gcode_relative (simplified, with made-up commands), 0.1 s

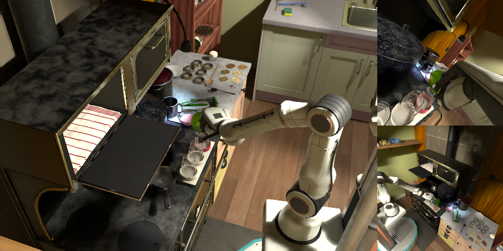R 455 -368 894, 18 -35 -92, 39 -83 39, 1, tips 21 52 176, 34 73 177, 9 75 177, -15 61 79, -31 59 72. Base. Camera 323 899 2056, 12 -74 -66, -99 -17 0

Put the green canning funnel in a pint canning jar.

G91 G1 X-0.1 Y-0.2 Z-0.5 A0.0 B0.0 C0.0 S1.4
M100 (thumb) 0.2 -2.5 0.2
M100 (index) 0.1 1.3 0.0
M100 (middle) 0.1 1.4 -0.1
